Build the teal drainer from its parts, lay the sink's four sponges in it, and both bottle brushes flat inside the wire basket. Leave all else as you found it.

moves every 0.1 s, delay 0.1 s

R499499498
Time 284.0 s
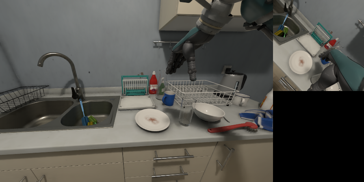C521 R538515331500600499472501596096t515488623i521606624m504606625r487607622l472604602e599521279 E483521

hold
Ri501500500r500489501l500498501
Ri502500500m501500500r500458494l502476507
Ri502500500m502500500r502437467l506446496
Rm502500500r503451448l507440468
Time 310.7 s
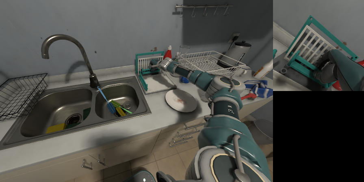C544 R535605429489590542478456587007t515536625i524558625m506558626r490540566l478539559e587563315 E475544

Rt500500499i500494500m500499500
Rt500506498i500498499m500498498
Rt501512496i499497498m500496497r500500498l501500498
Rt502517494i498495497m500494497r500500497
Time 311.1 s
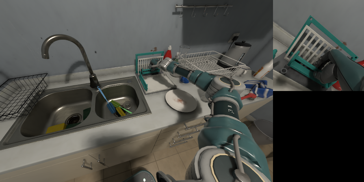C544 R535605429489590542478456587005t515536625i524555626m506556626r490540566l478539559e587563315 E475544

Rm499493497r500500497l501501497
Ri499493497r500500497
Rr500500497l500500498
Rr500500497l500500498
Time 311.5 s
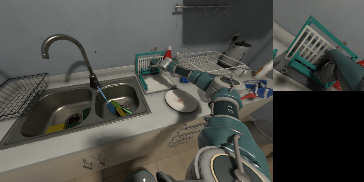C544 R535605429489590542478457587002t515539624i524556625m506556625r490540563l479540556e587563315 E475544

R499495498
R499490498m500493497r500501497l500501498
R499485498
R499482499r500501497l500501498
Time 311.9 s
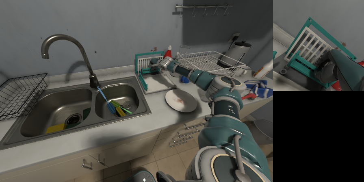C544 R535603428489590542478456587002t515539624i524556625m506556625r490541559l479541553e587563315 E475544

R499482499
R500482498
R505482491500503500500i498494498r499501499l500501499
R511483483499508500500e513492490
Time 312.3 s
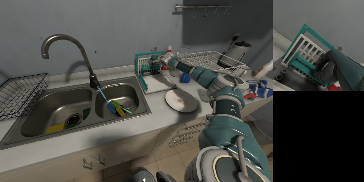C544 R536596428490590542478456587002t515538624i524555625m506555625r490541557l478541552e587561315 E475544

R514488482497513499500
R513494486496516499500
R511499490496518500500
R512499492496519500500
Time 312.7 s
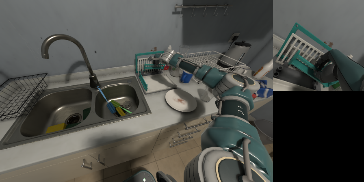C544 R541592422498592540495460592002t515538624i523555625m506555625r490542556l478542551e591558312 E475544

R513499491497519500500
R513498491497518500500
R513499490496518500500
R512499491496518501500
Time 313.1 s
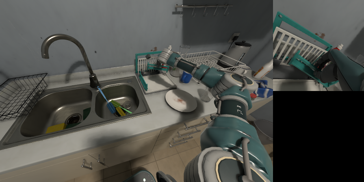C544 R547592419507594535520465591002t515538624i523555625m506555625r490542556l478542551e590558313 E475544

R512499491496519501500
R513499491496519501500
R513499491497518501500
R514499491497518501500e492495507
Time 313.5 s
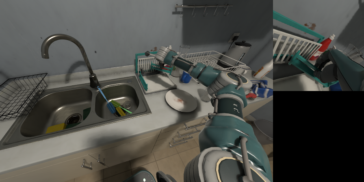C544 R553592415514595526545470584002t515538624i523555625m506555625r490542556l478542551e587558315 E475544

R514498491497519502500e491497506
R513498491497519502500e490497508
R513500491497518502500e491499506
R514499492497518502500
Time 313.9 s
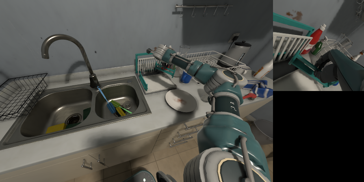C544 R558592412517597519564474572002t515538624i523555625m506555625r490542556l478542551e584557317 E475544

R514499491497518503500
R514499491498519503500
R514499491498519503500
R513499491498518503500
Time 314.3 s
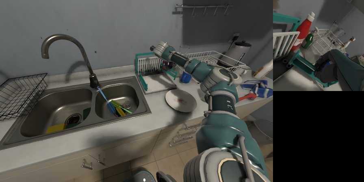C544 R565592408517598510584480551002t515538624i523555625m506555625r490542556l478542551e581557319 E475544

R513501491498518503500
R513503492499518503500t501514495m500495498r500501500
R509507494499513502500
R506510495499507501500
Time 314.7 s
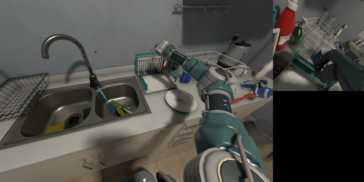C544 R571593405514599504595486528002t515538624i523555625m506555625r490542556l478542551e578557321 E475544

R502507497
R501502498
hold
R499499498
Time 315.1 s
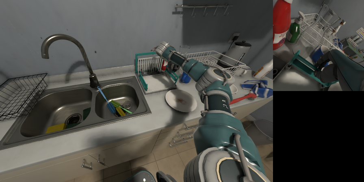C544 R572596404513599503596486525002t515538624i523555625m506555625r490543556l478542551e578558321 E475544

hold
R498501497501500497500
R497503496502499493500
R497504496502498492500
R498504497
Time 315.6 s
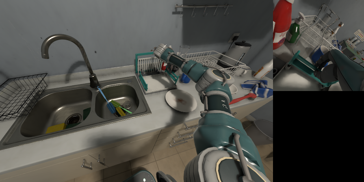C544 R571597404518598504595482525002t515538624i523555625m506555625r490543556l478542551e578559321 E475544

R499505498
R500505498
R500505498
R500504498
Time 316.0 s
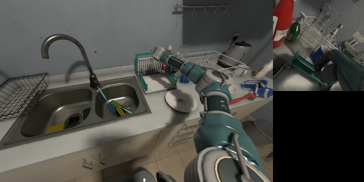C544 R571600403522597505594478526002t515538624i523555625m506555625r490543556l478542551e578560321 E475544

R499504499
R499505499
R499505499
R500505498e499499501
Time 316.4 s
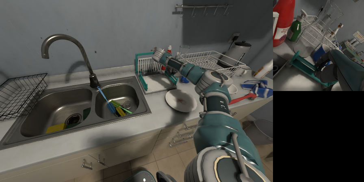C544 R571602403522598505594478526002t515538624i523555625m506555625r490543556l478542551e578561321 E475544

R500505498
R500503498
hold
hold
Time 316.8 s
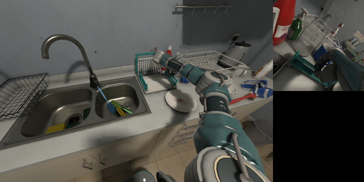C544 R571604403522598505594478526002t515538624i523555625m506555625r490543556l478542551e578561321 E475544

hold
R499500499
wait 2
R499500498500500499500t500510496i499495498m499496498
Rt500504499i500498499m500499499
R500499499t500499500i500501500m500501500
R500499499t500499500i500501500
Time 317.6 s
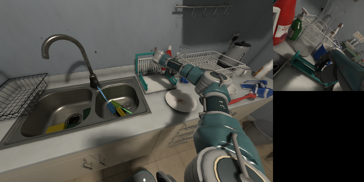C544 R571604403522597505594477526003t515538624i524556625m506556625r490543556l478542551e578561321 E475544

Rt500498500i500502500m500502500
R499498498t500498500i500503500m500503500
R499489498t500494500i500506500m500506500r500499501l500499501
R499479499m500506500r500498504l500500503
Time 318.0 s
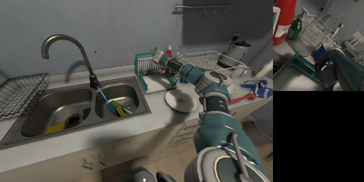C544 R571604403522597505594477526007t515536624i524558625m506558625r490543556l478542551e578561321 E475544

R495469502500499500500i500504500r500499503l500499504
R490464505500496500500r500499507l501498506
R486471507501490498500l501498504
R485481508502484497500t500499500l500500502
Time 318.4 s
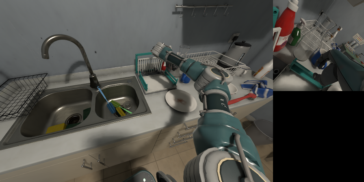C544 R569593405522597505593477528018t515531624i523563625m506564625r490541561l478541556e576557322 E475544

R485488508502481497500r500500502l500500501
R485489508502481497500t501500500i500501500r500500502l501499502
R483490509502481497500i500500501
R483490509502480498500i500499500
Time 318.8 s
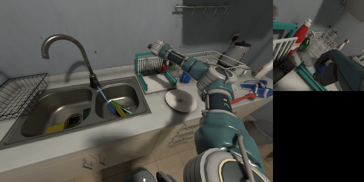C544 R563587409524596513582473550019t515530624i524564625m506564625r490540565l478540559e578556321 E475544

R484490509502480498500i500499500
R484490509503481498500
R484490509503481498500t499500500
R484490509503481498500
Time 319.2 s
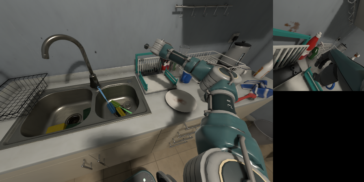C544 R555583415522595524562468572018t516530624i523563625m506564625r490540566l479539560e580556320 E475544

R484489509503480499500
R484490509503480499500
R485490509504481499500
R485490509504481499500
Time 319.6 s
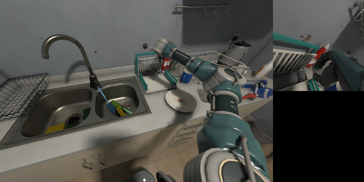C544 R550579419517593531542465584018t515530624i523563625m506564625r490540566l479539560e583555318 E475544

R484490509504480500500
R484490509503480500500
R485490509503481500500
R485489509504481500500
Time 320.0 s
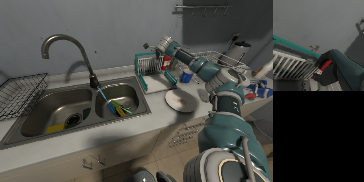C544 R543575424508592539516460590018t515530624i523563625m506564625r490540566l479539560e585556317 E475544

R485490509504481500500
R485491510503481500500
R483494511503481501500
R483496510503484501500
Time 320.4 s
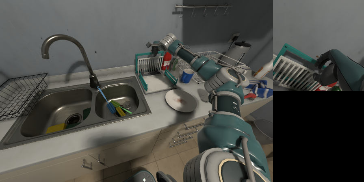C544 R536572429496590544491456589018t515530624i523563625m506564625r490540566l479539560e584555317 E475544

R489498506502490501500
hold
hold
hold
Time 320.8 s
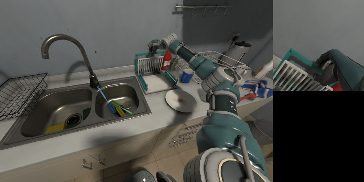C544 R532571433488589545478454586018t515530624i523563625m506564625r490540566l479539560e582556319 E475544

R499499498
hold
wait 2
R498510502501500499500
R497521505
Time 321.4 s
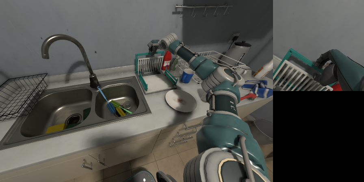C544 R532571432488589545478454586018t515530624i523563625m506564625r490540566l479539560e582556319 E475544

R497524505e498499502
R498517502
R500510500
R500510499t500502500i500498500m500498500
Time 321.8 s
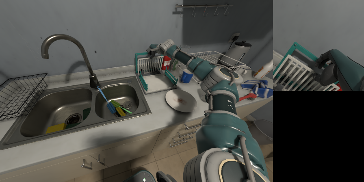C544 R531579435489588546478453585018t515530624i523563625m506564625r490540566l479539560e581556319 E475544

R499508499t500504500i500495500m500496500
R499506499t500504500m500496500
Rt500504500i500495500m500495500
Rt500504500i500495500m500495500
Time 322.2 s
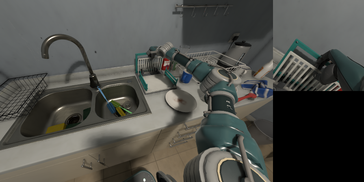C544 R531583435489588546478453585011t515534624i524559625m506560625r490540566l479539560e581557319 E475544

R499499498t500504500i500495500m500495500
Rt500502500i500494500m500495500
Ri500498499m500499499
Rt501508497i499497498m500498498r500500498l500500499
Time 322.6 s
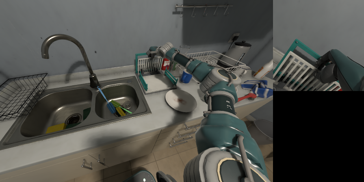C544 R531583435489588546478453585005t515536625i524555626m506555626r490540566l479539560e581557319 E475544

Rt502514495i498495497m499496497r500500497l500500497
Rt502515494i498494497m499494497r500500497l501500497
Rt501513495i498493497r500500497
R499497498t501512496r500500497l501501497
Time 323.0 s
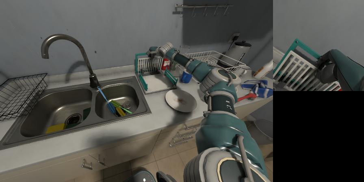C544 R531583435489588545478453586002t515538624i523555625m506555625r490540563l479539557e581557319 E475544

R500493498r500500497
R499489498i499493498r500500497l500500498
R499483498r500501497l500500498
R499479498
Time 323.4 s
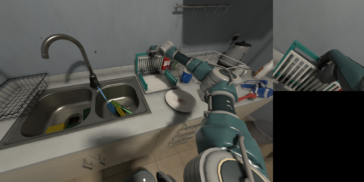C544 R531580435489588545478453586002t515538624i523554625m506555625r490540560l479540554e581557319 E475544

R500477498
R500477497500499500500r500501498l500501498
R502469489497496499500
R505463479494493498500
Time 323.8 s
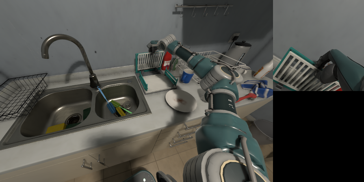C544 R531572435489588545478453586002t515538624i523554625m506555624r490541558l479540552e581554320 E475544

R508466468491489497500m500495498r499501499l500501499
R509478461490487496500e514489490
R510489458489486495500e516492488
R510495457489487495500
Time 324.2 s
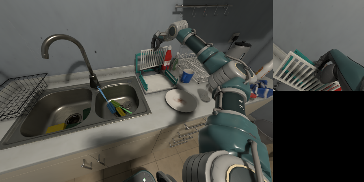C544 R534561424487593533464464586002t515537624i523554625m506555625r490542556l478541551e585549316 E475544

R509499461490488495500
R507501468492491496500
R505503478495494497500
R502504486
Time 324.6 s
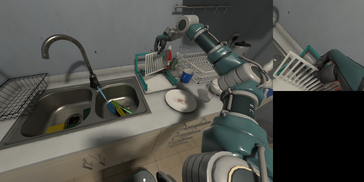C544 R538560408489598519448478583002t515537624i523554625m506555625r490542556l478542551e591549312 E475544

R501503492499499499500
hold
hold
R499499499
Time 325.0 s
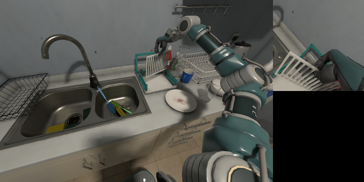C544 R539561404490598516446481582002t515537624i523554625m506555625r490542556l478542551e593549310 E475544

hold
hold
R500505497504502501500
R501512496508503502500
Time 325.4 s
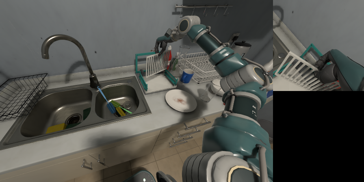C544 R538562404490598516446480582002t515537624i523554625m506555625r490542556l478542551e593549310 E475544

R502516496506503502500
R500517498
R498517500
R498517500500501500500
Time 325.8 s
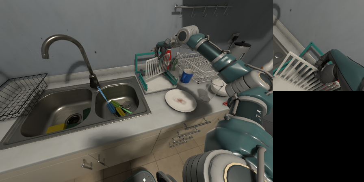C544 R539569404488597523449474582002t515537624i523554625m506555625r490542556l478542551e597552306 E475544

R500510499502506501500
R500503498503512502500
R499499497504515502500
R498499497504516501500
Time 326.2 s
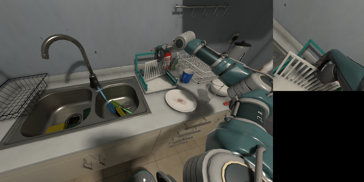C544 R539573404489596526457472585002t515537624i523554625m506555625r490542556l478542551e599553304 E475544

R498500497504516501500
R498500497505515502500
R501502490510510503500
R504503483516504505500
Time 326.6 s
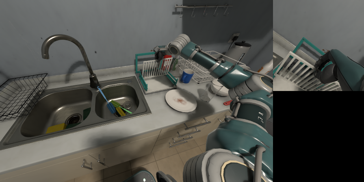C544 R539573404494593536479464591002t515537624i523554625m506555625r490542556l478542551e600554303 E475544

R506506479519501505500
R505508479520500505500
R503511481519500505500
R503511483518500505500
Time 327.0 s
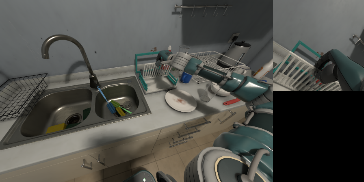C544 R540575398490582557484442580002t515537624i523554625m506555625r490542556l478542551e607556292 E475544

R501508489511499504500
R500504496
R500500500501500500500
hold
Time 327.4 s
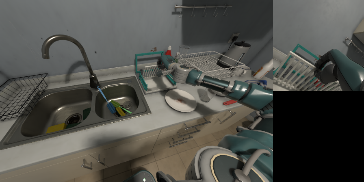C544 R541578394485571569486429569001t515538624i523554625m506555625r490542556l478542551e611556286 E475544

hold
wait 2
R500502496504500501500
R501505492508500503500
R502507490510500503500
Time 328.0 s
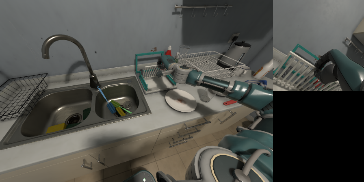C544 R541578394485569571486428568001t515538624i523554625m506555625r490542556l478542551e611555285 E475544

R502507489510500503500
R501508488
R502510487
R502513487501499500500
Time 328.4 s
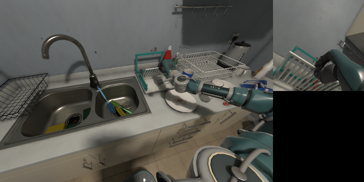C544 R542581390483559579489419558001t515538624i523554625m506555625r490542556l478542551e612555283 E475544

R503517486e503501493
R503519487500500500500e503502495
R502521488e502502497
R502527489
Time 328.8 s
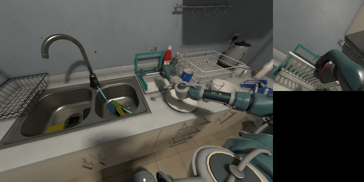C544 R543586385482559579489419558001t515538624i523554625m506555625r490542556l478542551e614555280 E475544

R502534489
R502532492
R500526495
R499520497t501515495i499496498m500497499r500501500
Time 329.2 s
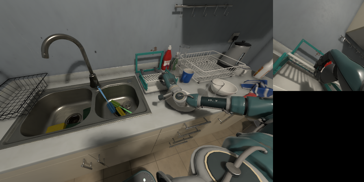C544 R544598381483559579489419558002t515536624i523553625m506554624r490542556l478542551e613556282 E475544

R500517498
R500515498i500498499
R499513499
R499508499
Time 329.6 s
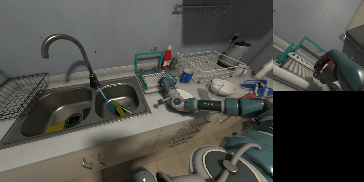C544 R545606380483558579489419557005t514534625i523553624m506555624r490543556l478542551e612557285 E475544

hold
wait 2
Rt501509497i500499500m500497499
R500500499t500499500i500499500m500499500
Ri500501500m500501500
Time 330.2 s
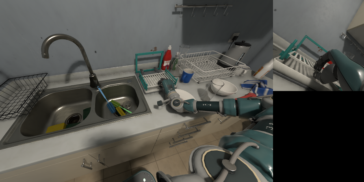C544 R545609380483558580489419557006t514533625i524553625m507556625r490543556l478542551e611558285 E475544

R499500499t500499500i500502500m500502500
Rt500498500i500503500m500503500
R499499499t500497500i500503500m500503500
R501498494i500506500m500504500r500498503l500499503
R502495490t500500499m500502500
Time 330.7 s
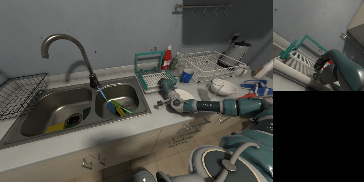C544 R545609380483559579489419558013t514530625i524556625m507559625r490543556l478542551e611557285 E475544

R502487489t501498499i500507500m500505500r500497504l501497504
R501477494i500505501r500499505l501499504
R498468507498500500500t501499500r500500505
R495463521496499499500l500500503
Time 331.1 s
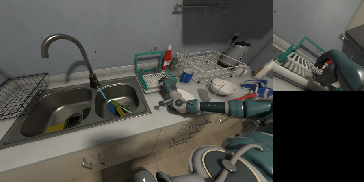C544 R545604377483559579489419558021t515528624i524564625m507564625r490540561l479539555e613555281 E475544

R492463533493499498500r500500502
R491466540491499497500r500500502l500500502
R490467544490499497500
R490467544490499497500
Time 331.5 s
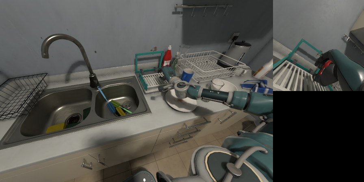C544 R543591389484567573487425565022t515528625i524565626m507565625r490540565l478539558e612555283 E475544

R490467544490499497500l501500501
R489468543490499497500
R489468543491499497500
R489469544491499497500
